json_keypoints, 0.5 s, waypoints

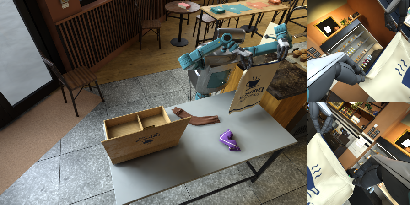R 472 -89 483, 41 19 -89, 81 37 46, 0, tips 13 37 125, 23 49 125, 5 54 126. L 472 176 484, 41 -19 -89, -81 38 -45, 0, tips 14 -38 125, 23 -48 125, 5 -50 126. Base. Camera 1227 -977 1162, -67 22 -70, 33 95 -2
{"right": {"points": [422.6, -112.0, 590.0, 463.9, -92.4, 478.6, 480.0, -84.9, 487.8], "thumb": [13.3, 36.8, 125.4], "index": [23.2, 48.9, 125.3], "middle": [5.2, 53.9, 126.4]}, "left": {"points": [423.1, 198.9, 590.8, 464.3, 179.8, 479.3, 480.5, 172.2, 488.4], "thumb": [14.3, -38.3, 125.2], "index": [23.4, -47.8, 124.9], "middle": [4.7, -49.6, 125.6]}, "base": [0.0, 0.0, 0.000]}

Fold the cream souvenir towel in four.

{"right": {"points": [382.0, -112.6, 575.7, 425.0, -92.8, 465.0, 441.0, -85.4, 474.3], "thumb": [17.0, 62.5, 115.5], "index": [19.1, 35.6, 118.7], "middle": [4.7, 44.1, 122.0]}, "left": {"points": [383.2, 200.8, 576.0, 425.4, 180.5, 465.0, 441.9, 172.9, 474.6], "thumb": [17.3, -61.1, 116.5], "index": [19.1, -34.3, 119.0], "middle": [5.0, -42.8, 122.0]}, "base": [-0.3, -0.5, 0.000]}
